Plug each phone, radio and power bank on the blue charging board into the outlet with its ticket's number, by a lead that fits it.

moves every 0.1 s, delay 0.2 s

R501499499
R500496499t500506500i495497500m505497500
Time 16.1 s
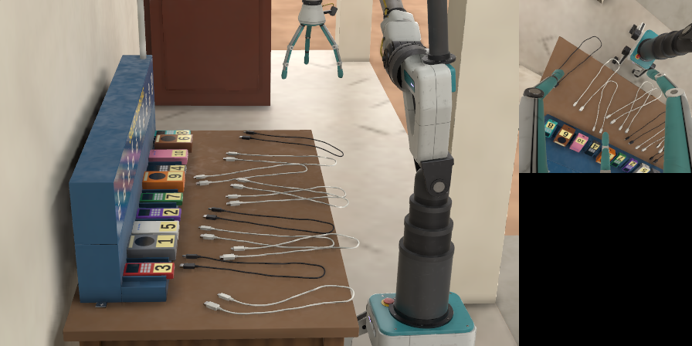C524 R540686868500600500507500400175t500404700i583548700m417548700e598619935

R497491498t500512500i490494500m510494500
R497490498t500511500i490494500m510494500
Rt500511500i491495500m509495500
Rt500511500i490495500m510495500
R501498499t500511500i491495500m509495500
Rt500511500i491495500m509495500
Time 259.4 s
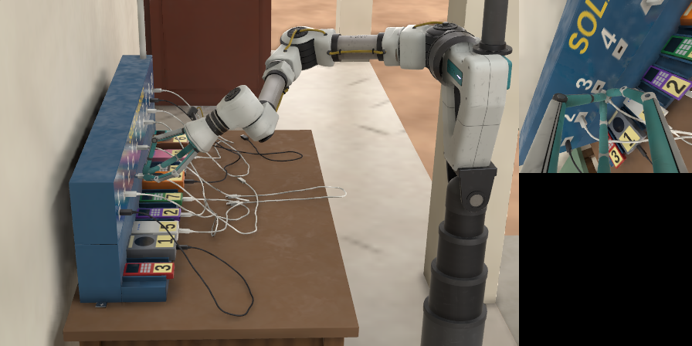C524 R433708725420560498560580502006t500495695i512501697m488502697e531652807

hold
hold
hold
R497499499500500499500
R493499498
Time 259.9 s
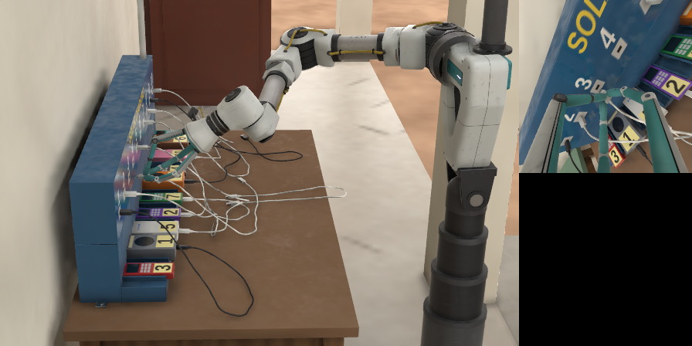C524 R434709725420560498560580502006t500495695i512501697m488502697e531652807

R491499498500500499500
R492499498
R494498498
R495498499
R495498499
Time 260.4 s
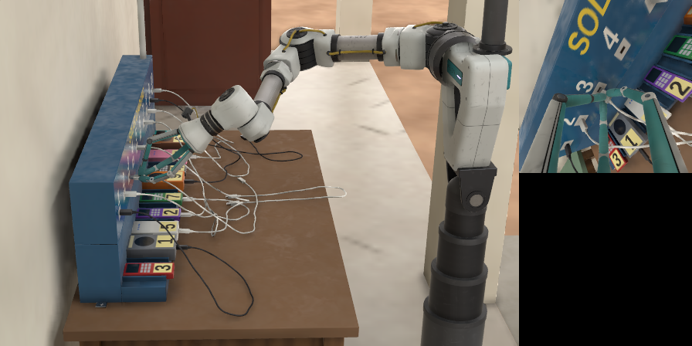C524 R430709724421561498561579501006t500495695i512501697m488502697e530652806

R495498499i482497493m518497494
Ri482496493
hold
hold
R497499500t500502499i479493492m520495492
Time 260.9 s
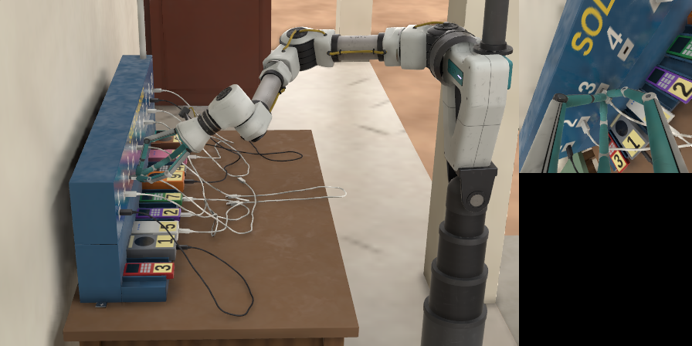C524 R429709724421561497561579502006t500496694i511503697m488502697e530652805

Rt500503499i478492491m522494491
R495497501500500496500t500503499i477492491m523494491
R494496500500500494500
R495498500500500502500e499498499
R498503500500501509500
R497502500500500504500
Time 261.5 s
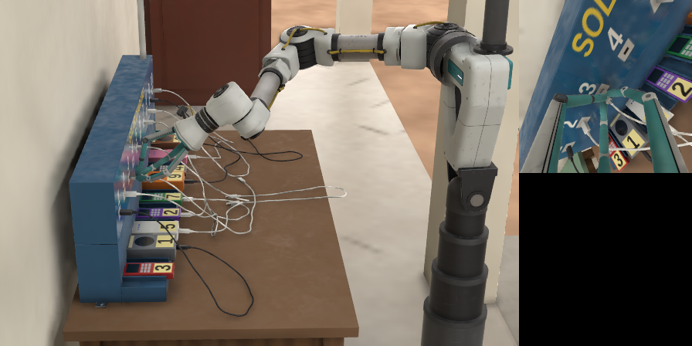C524 R428708724423564497564577502005t500497694i511503697m488503697e530650804

R494497500500500495500
R494496500500500498500
R496500500500500507500t500501500m523493491
R496502500500500503500i476491490
R494498501500500495500
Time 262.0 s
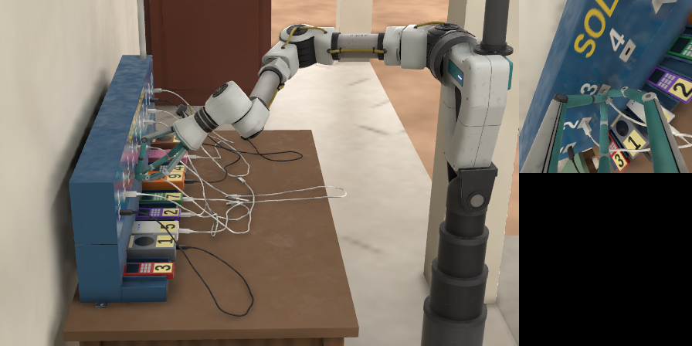C524 R428708724422563497563578502004t500498694i511503697m488503697e529650804

R493497500500501498500
R496501500500501507500
R497503500500500507500i477492491
R495500500500500500500i476492490
R497498500
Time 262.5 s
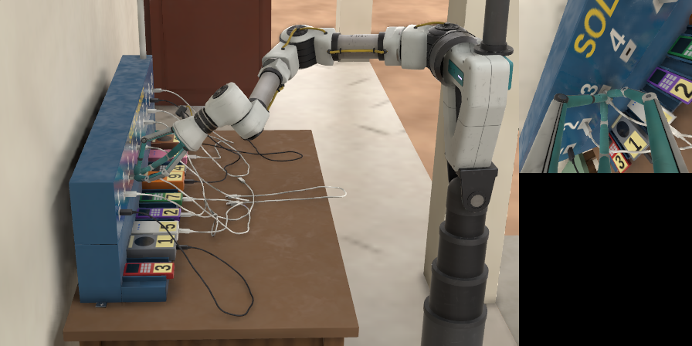C524 R427708724421561498561579501004t500498694i511503697m488503697e530651804

R500499499
R501500499e499496499
Re499497499
Ri476494490
hold
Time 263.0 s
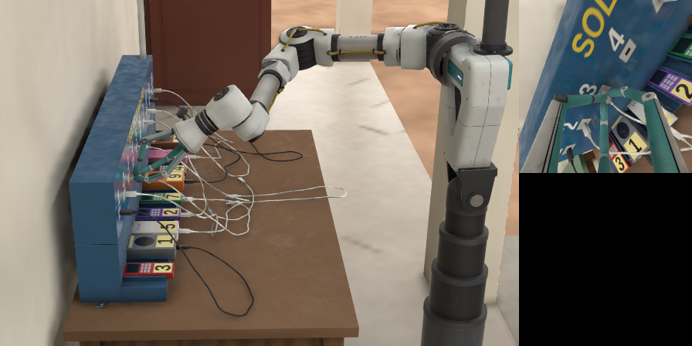C524 R427709724421561498561579501005t500497694i512502697m488503697e529651804

hold
R501499499
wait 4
Ri475495490
hold
hold
Ri483496494m517496494
Rt500501500i495499499m505499499
R501499499t500499500i501500500m499500500
Rt500498500i501501500m499501500
Rt500498500i501501500m499501500
Rt500497500i501501500m498501500
Ri502502500m498502500
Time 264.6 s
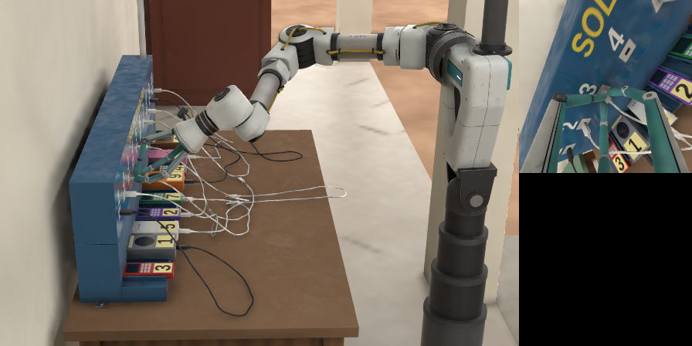C524 R427709724421561498561579501010t500495695i514503697m486504697e529650804

Rt500498500m499501500
R504497499t500494503i501503501m499502501
R512492500t500491503i501504501m498503501
R523486500t500491503i501504501m498504501
R538483501t500494502i501503501
R550484503t500496502i501502501m499502501
R557490512t500504500i494497499m507497499
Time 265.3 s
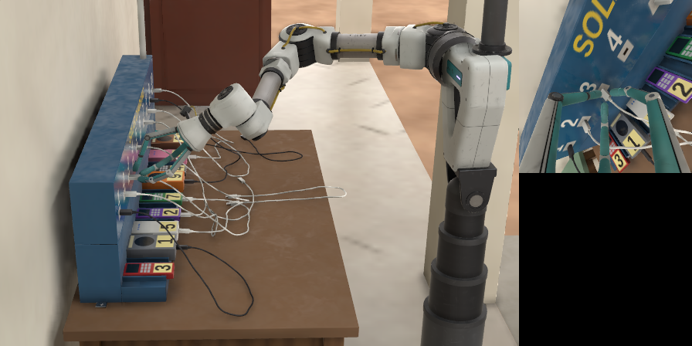C524 R431707724421561498561579501022t500484698i516508698m483508698e530649806

R557498522501501499500t500501500i499500500m501500500
R549506537501506499500t500506498i493496498m507496498
R539511548501512499500t500498500i502501501m498502501e517505531
R531514554500517500500e517507529
R528516556500518500500t500497501e517508526
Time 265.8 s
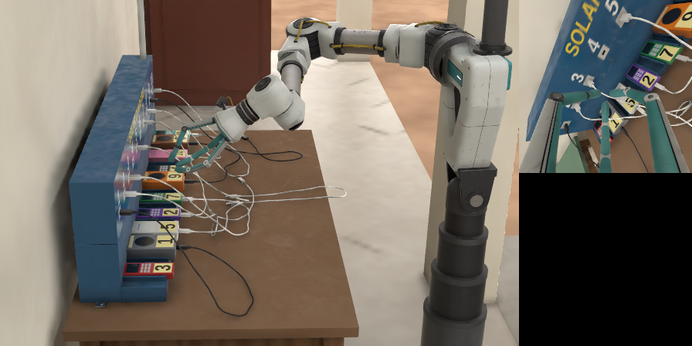C524 R454704732421561499561579500018t500484699i513508698m487507698e536649819

R527516557501519500500
R526515557501519500500
R526515557501520500500
R526515557501519500500
R525515557501519500500
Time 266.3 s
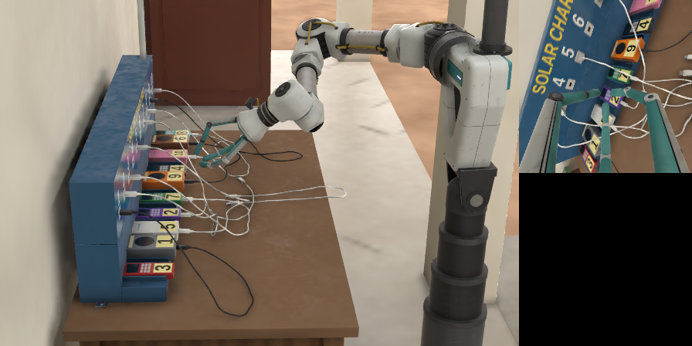C524 R467711758423561520559579484023t500482699i515509699m485509699e543653831

R525515557501519500500e521506523
R525515557501520500500e522506523
R525515557501520500500e523505523
R525515557500520500500e525505523
R525516558500519500500e526503522
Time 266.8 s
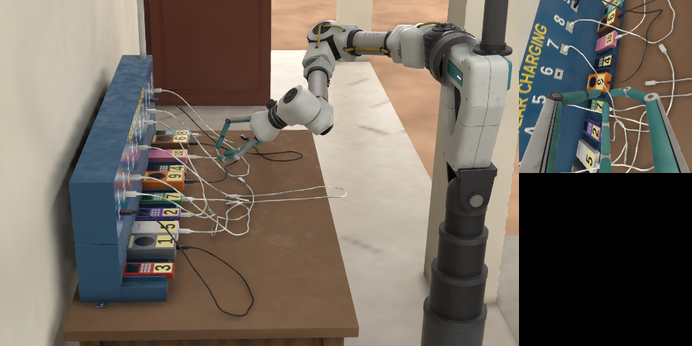C524 R478719786432561541552579468023t500482699i515509699m485509699e553656841

R524517557501519500500
R521520557501519500500
R515528554501519500500
R508536550501519500500
R501541541501516500500
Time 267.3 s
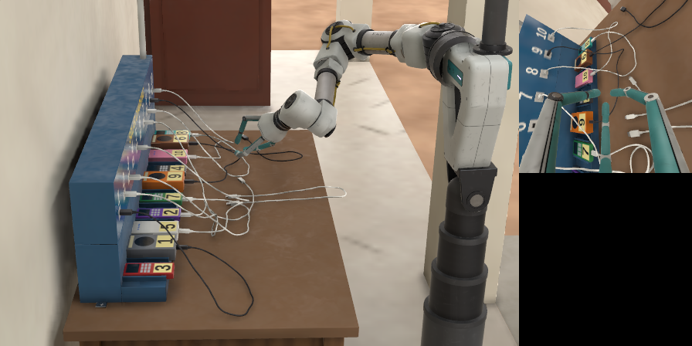C524 R490727813447561559540580455023t500482699i515509699m485509699e563659850

R497540532500512500500
R496534523500507500500e500508498
R497525516e501504500
R499514509
hold
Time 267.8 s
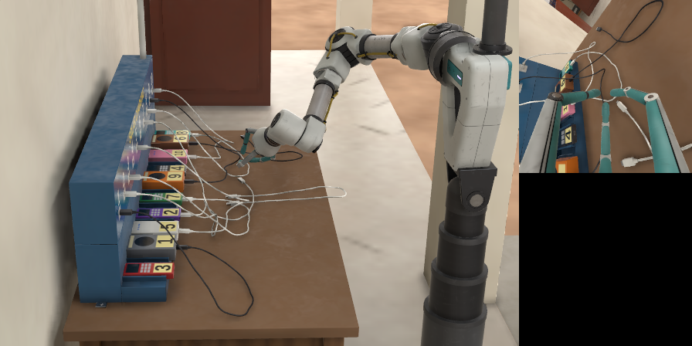C524 R492744832462560570529580447023t500482699i515509699m485509699e566664850

hold
hold
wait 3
R500498498
hold
hold
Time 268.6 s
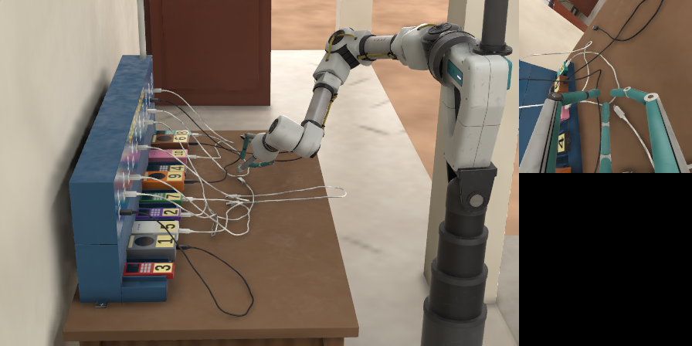C524 R491748834462560570529580447023t500482699i515509699m485509699e566664850

hold
R500501494
R499504488
R498508483
R498511482
R499514484
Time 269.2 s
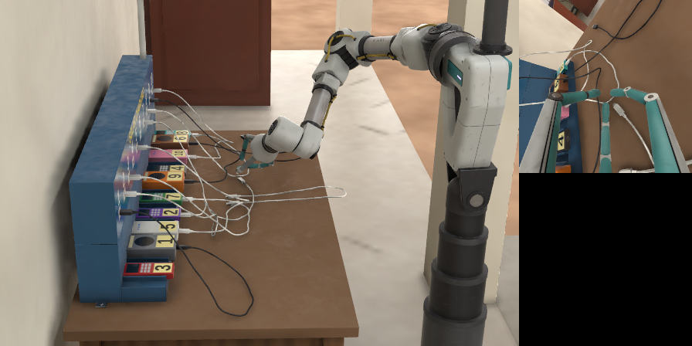C524 R491748832462560570529580447023t500482699i515509699m485509699e565665849

R500516489
R500513494
R501509498
R501505499
R501503499
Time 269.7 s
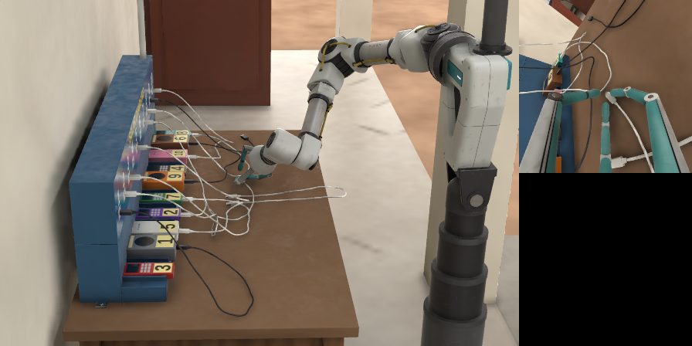C524 R490755827462560570529580447023t500482699i515509699m485509699e560669844

hold
hold
Rt500502500i498500500m501500500
Rt500501500m502499500
R501499500t500505499i492496498m508496498
Rt500510497i486493495m514493495
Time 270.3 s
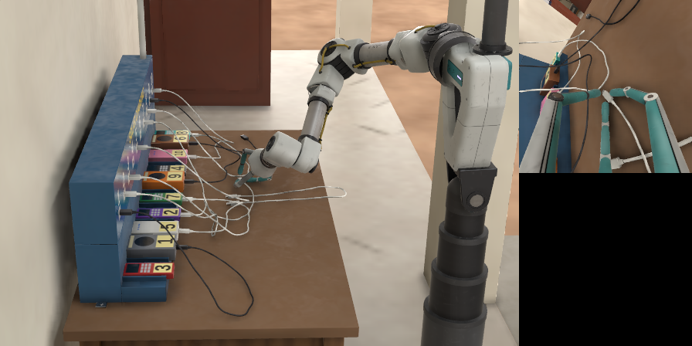C524 R490757827462560570529580447020t500483699i515508699m486508699e560670844

Rt500513496i484491494m515491494
hold
Rt500499500i491498497m509499497
R501500499t500501499i486496495m514497495
R501501499
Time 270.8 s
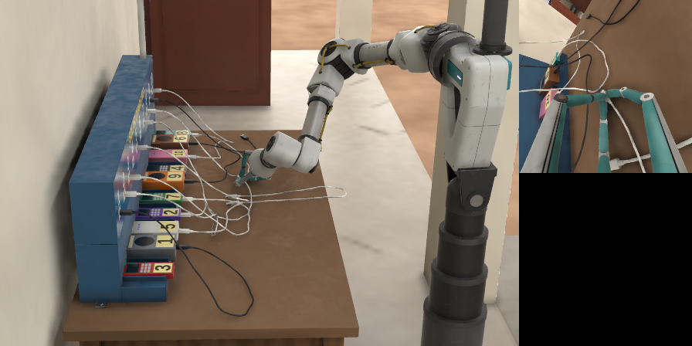C524 R490757827462560570529580447004t500495696i510502698m490501697e560670844

R501501499
R501500499
hold
hold
hold
R503489497t500505498i482494493m518495493
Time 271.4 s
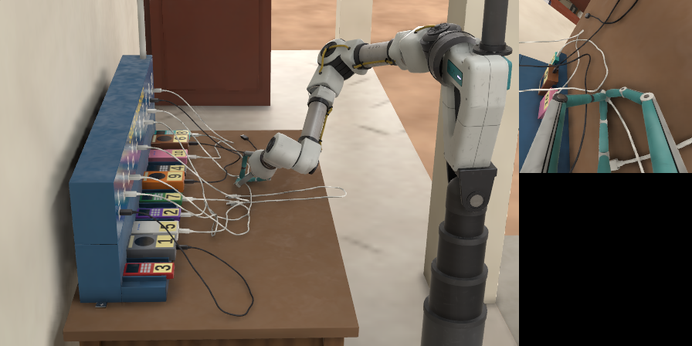C524 R490758827462560570529580447004t500495695i510501698m490501697e560671844

R506478494i481494492
R511466485m519494492
R516461476e497487502
R519462468500495500500
R520465465500488501500
R521470466501482500500m519495493
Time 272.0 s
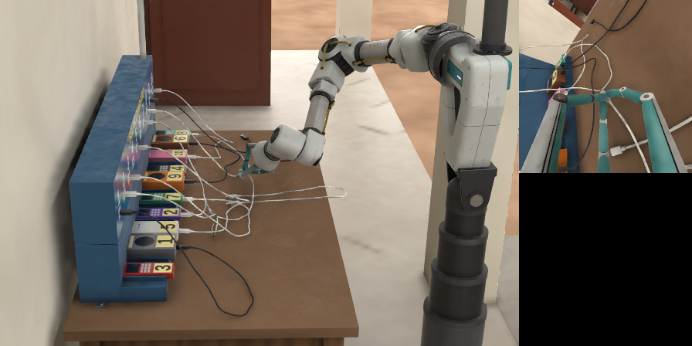C524 R493748823462560570529580447003t500496694i510501697m490500697e560668845

R521472467501479500500
R518476465501478500500t500504499
R516480463500478500500
R513484461500478500500
R511488460500478500500
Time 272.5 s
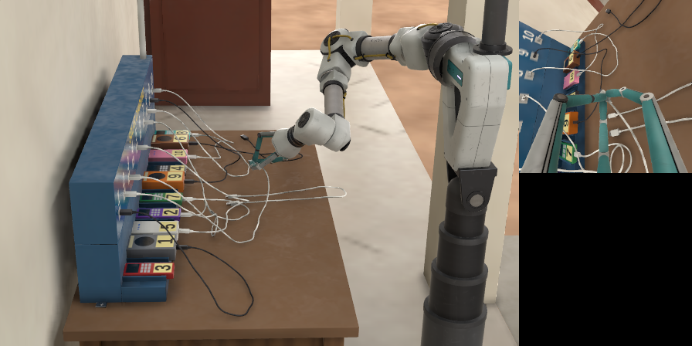C524 R500735807445560558542580457003t500496695i510501697m490500697e562664848

R508492458500477500500i481495492e501497501
R506496457500477500500e499497500
R505498457500477500500m520495492e499497500
R505499458500477500500e504503502
R504499458500477500500e508507504
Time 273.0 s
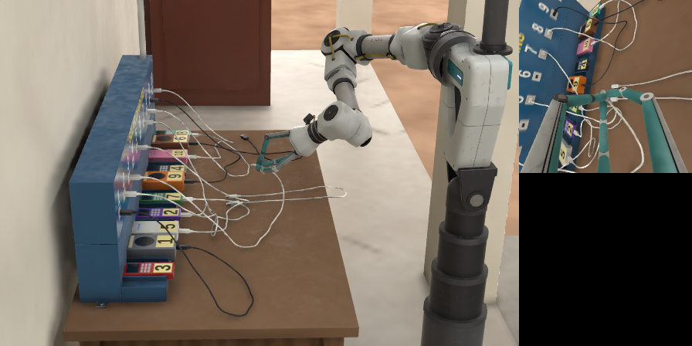C524 R503730787429560536554580473003t500496695i510501697m490501697e562663848

R504499458500477500500
R503499458500477501500i480495492m520496492
R503498456499478501500
R503499448499484500500
R503499439e463513461
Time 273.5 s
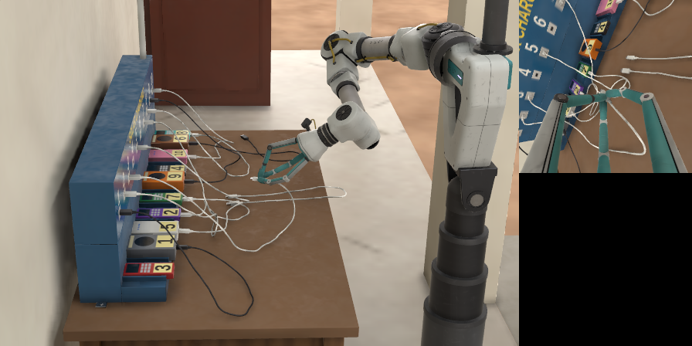C524 R503730767421560509560580494003t500496695i510501697m490501697e562665847

R503500432500497500500e452519442
R501500431e454520434
R497501432e461518434
R490502433
R480504436
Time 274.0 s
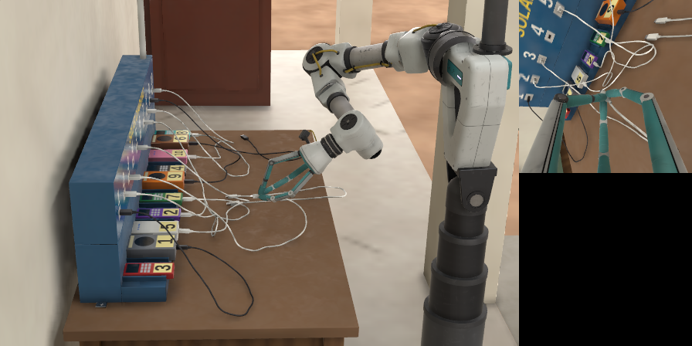C524 R504731740420560498560580502003t500497695i510501697m490501697e547672829

R472506439
R467507442
R465508443t500503499i480496492
R464509443
R464509444
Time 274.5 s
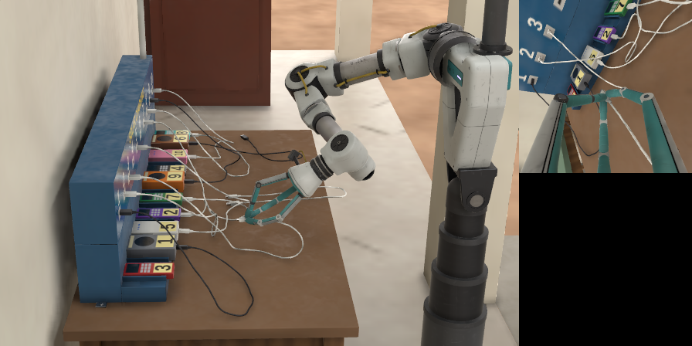C524 R494733712420560498560580502003t500497695i510501697m490501697e535677801

R463511445
R463514448e497500453
R463518455m521496492
R465521464
R470519476
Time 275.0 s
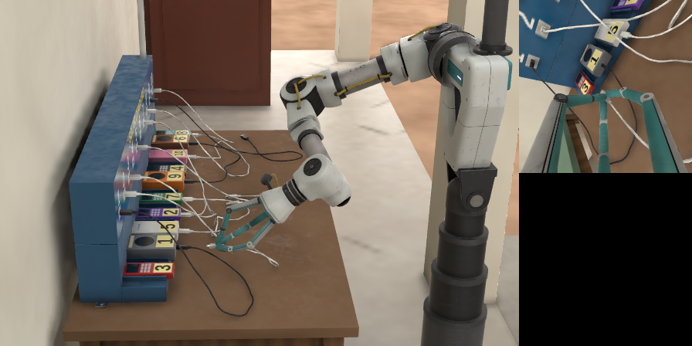C524 R477739688420560499560580502003t500497695i510501697m490501697e531679778

R475515487
R485508495
hold
hold
Ri479496492
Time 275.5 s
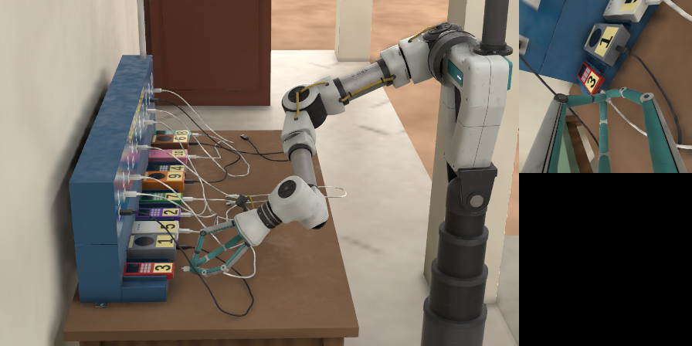C524 R463746677420560498560580502003t500497695i510501697m490501697e532680766

R501500499
hold
hold
Rm521497492
hold
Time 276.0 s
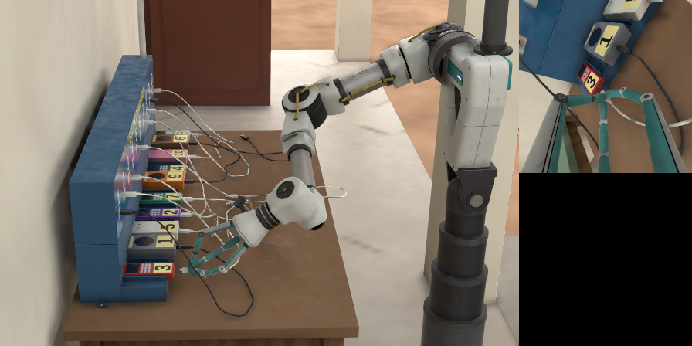C524 R463747677420560498560580502003t500497695i510501697m490501697e532680766

hold
Rm521496492
hold
hold
R498500499t500504498i477495491m523495491
R494501498500499500500t500505498i476495490m524495490
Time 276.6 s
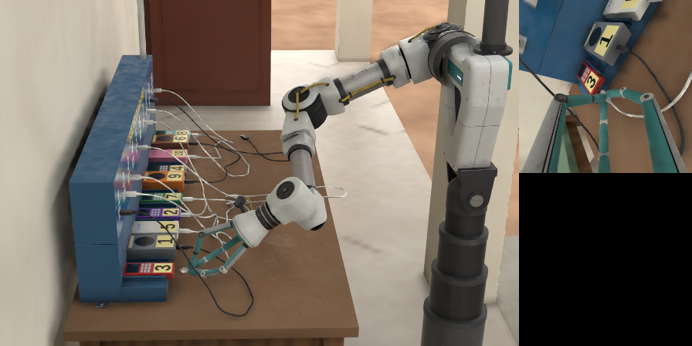C524 R463747677420560498560580502003t500497695i510501697m490501697e532680766

R492501498
R493500499
R494498499
R495498499
R495498499
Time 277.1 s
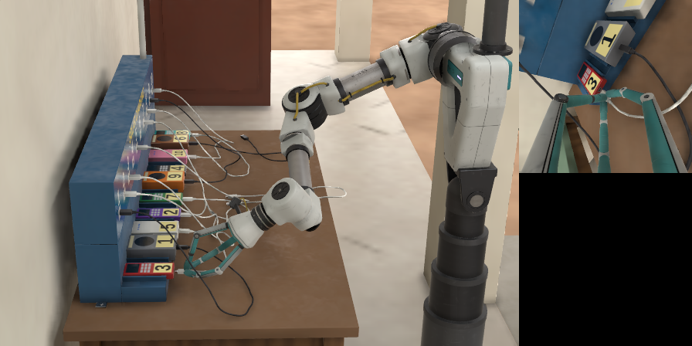C524 R460747677420560497560580502002t500497694i510502697m490501697e532680766

R494498499i475494490m525494490
R493498499
R492499499t500503499i476493490
R490499500m524493490
R489499500t500501500
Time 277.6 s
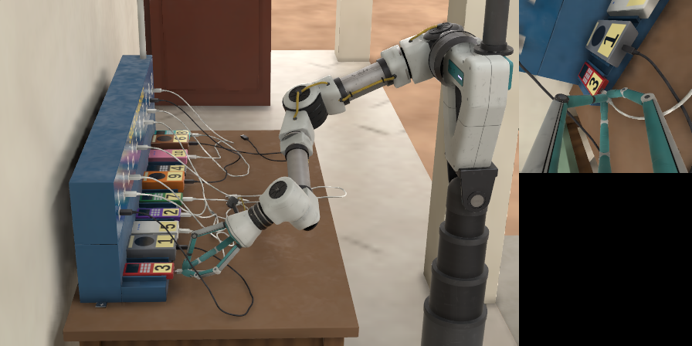C524 R459747677420561497560580502001t500499694i510503697m491502697e532680765

Rt500503499i478489490m521490491
Rm520491491
R499498500
R502498500i479493492
hold
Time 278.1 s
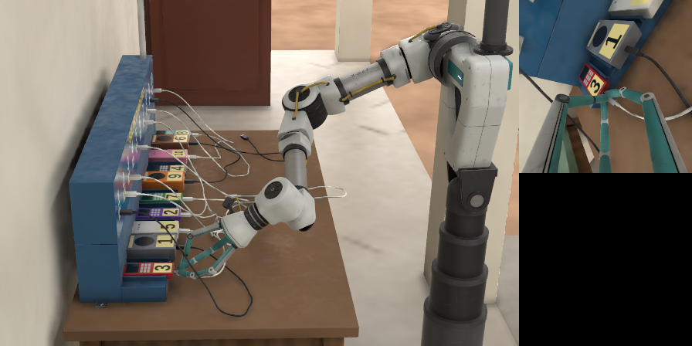C524 R457747677420561497561580502000t500500693i509500696m492502697e532679765

R502499499
R501499499
Rt500498501i486499495m513496495
Rt500490504i497505500m503502500
Rt500488505i500506501m500504501
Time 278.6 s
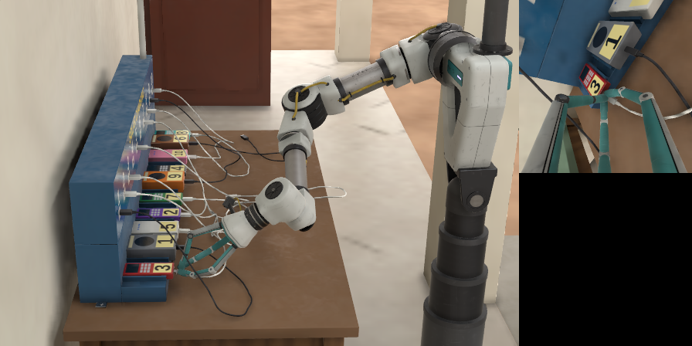C524 R457747677420560497560580502000t500499694i509499697m492501697e532679765

hold
Rt500500499i495500498m505498498
Rt500511496i486493494m514492494
Rt500515494i479489491m521488490
hold
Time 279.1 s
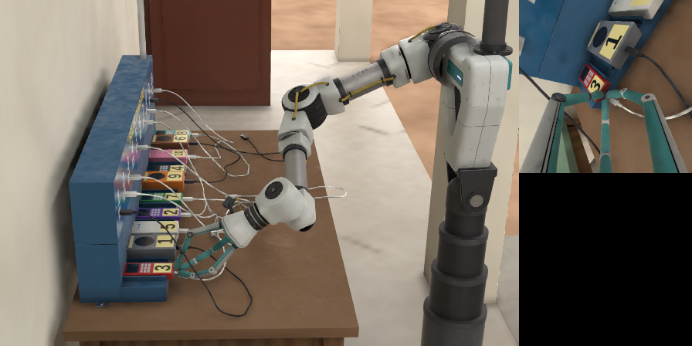C524 R457747677420560497560580502007t500490697i509503697m491504698e532679765

Rt500504498i484495494m517494493
Rt500495502i494502499m506500498
Rt500490503i500506501m500503500
Rt500492503
Rt500499501i496501499m504500499
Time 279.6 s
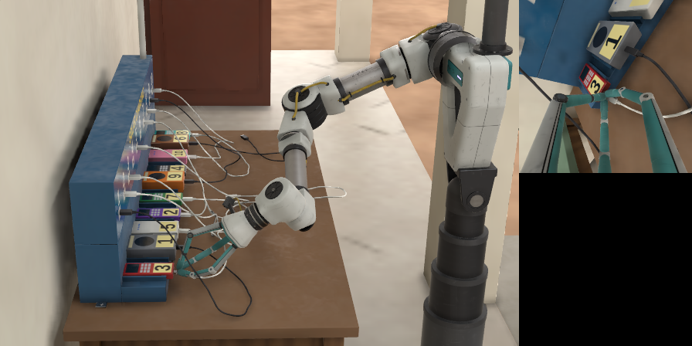C524 R457747677420560497560580502004t500493696i509500697m492502697e532679765

Rt500510496i487493494m513493494
Rt500516493i479489490m521489490
Rt500512495
Rt500504499i483495494m517494494
Rt500494503i493502499m506500499
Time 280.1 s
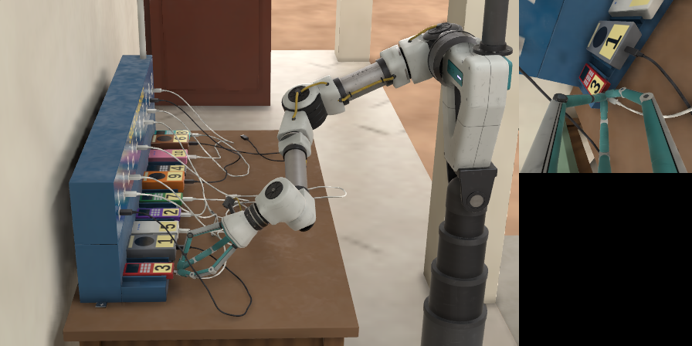C524 R457747677420560497560580502001t500497694i509500697m491502697e532679765

Rt500490504i500506501m500503501
hold
Rt500499500i496501499m504499498
Rt500510496i486493494m513492494
Rt500516494i479489490m521488490
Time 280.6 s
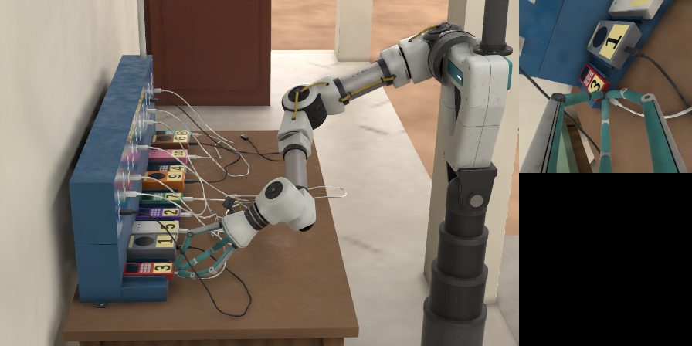C524 R457747677420560497560580502009t500488698i509504698m491505698e532679765

Rt500511495
Rt500504498i483495493m517494493
Rt500495502i493501498m506501498
Rt500490504i500505501m500504500
R503499499
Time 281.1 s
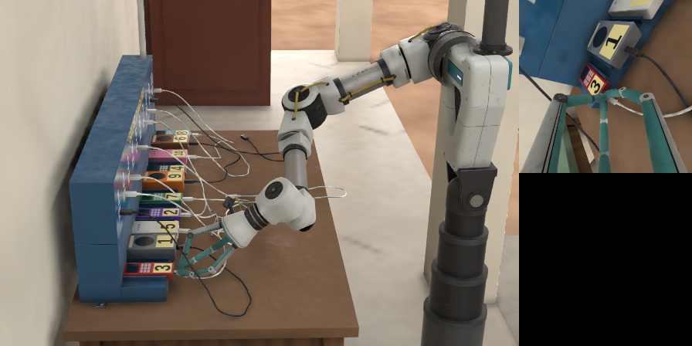C524 R457747677420560497560580502001t500496694i509500697m491501697e532679765

R508501500t500501500i493499498m507498498
R513504500500499500500t500512496i484492493m516491493
R516508501500497500500t500515494i479489490m521489490
R517512501500495500500
R517514502500494500500t500501500i486497495m514496495
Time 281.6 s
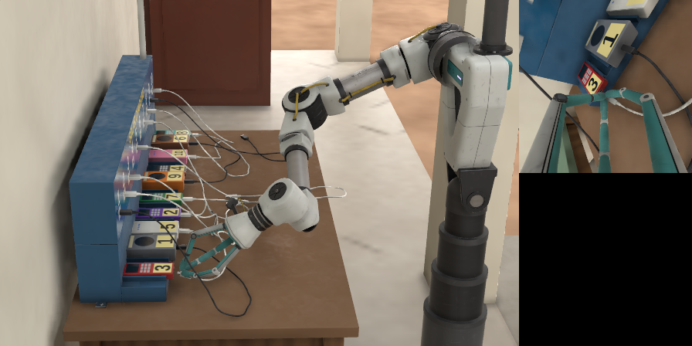C524 R460748677420560496560580503002t500495695i509501697m491501697e532680766

R516514501500494500500t500492503i497503500m503502500
R514512501t500490504i500505501m500504501
R511509500
R507505500500499500500t500495502i502503501m498503501
Rt500495501i506504501m494504501
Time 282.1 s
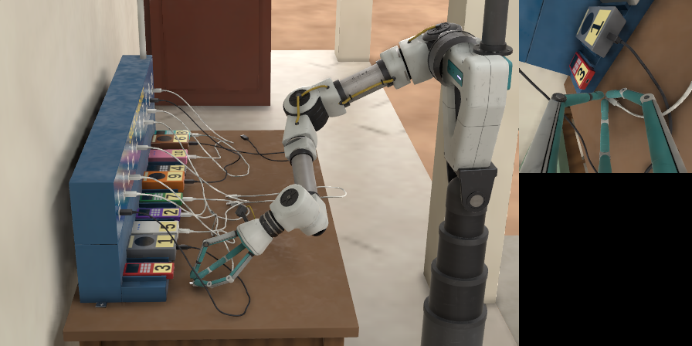C524 R466754677421560490560580507008t500488698i509504698m491504698e533683770

Ri507504501m493504501
Rt500497500m494504501
hold
R501496499
R502489499m501500500
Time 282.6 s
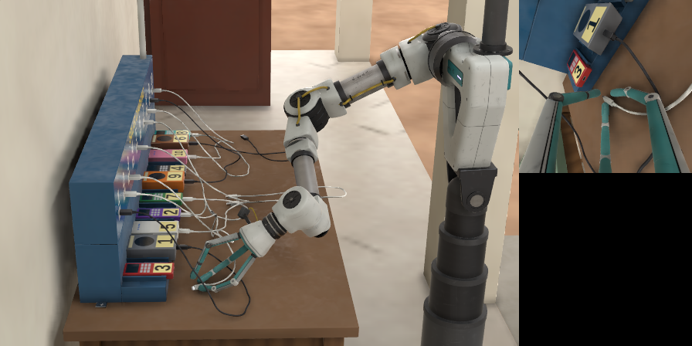C524 R467755677421560490560580507024t500482699i516509699m484509699e533684771

R507482499m501500500
R518478500
R530477500
R538478501
R539481501
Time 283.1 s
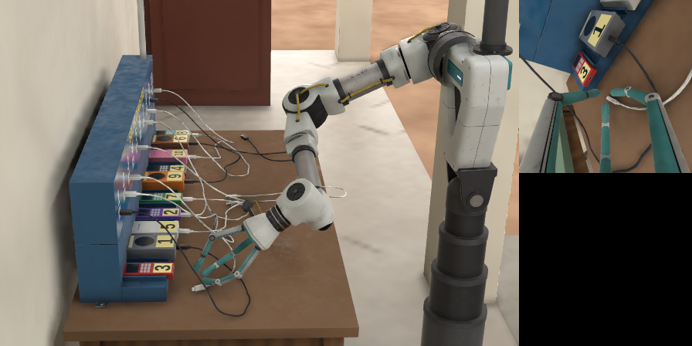C524 R471750677421560490560580507024t500481699i516509699m484509699e533682772

R533485500e499498500
R524490500
R513494499
hold
hold
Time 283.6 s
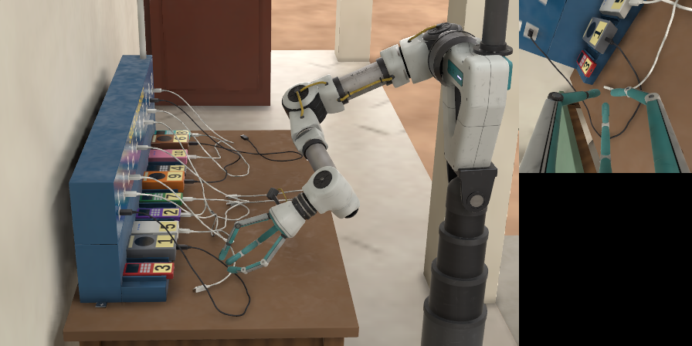C524 R485743678421560489560580507024t500481699i516509699m484509699e532681774

R501499499
hold
hold
hold
R502500499
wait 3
R493502500500493500500
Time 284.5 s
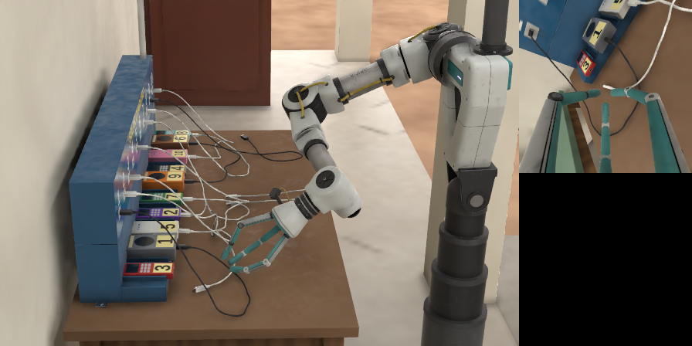C524 R486743678421560490560580507024t500481699i516509699m484509699e532682773

R485506499500486500500
R478508500501481500500
R477510500500479500500
R476510499500479500500
R476511499500480500500
